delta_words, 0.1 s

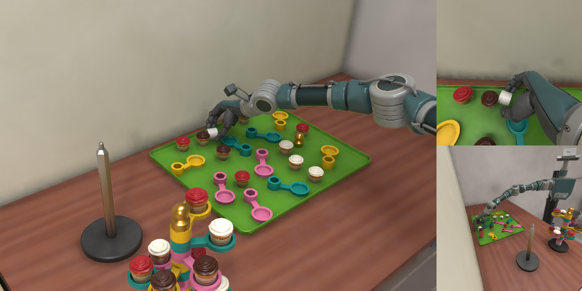R 18 749 1192, -46 88 -10, -32 -6 94, 42, tips 15 18 124, 24 75 125, 6 75 125, -10 40 66, -22 39 59. Base. Camera 778, 2 56 83, 100 -4 0

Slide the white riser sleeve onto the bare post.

R left 1 down 1 tipaway 0 close 14t500507500i500493500m500493500r500501500l500500500 B500500500
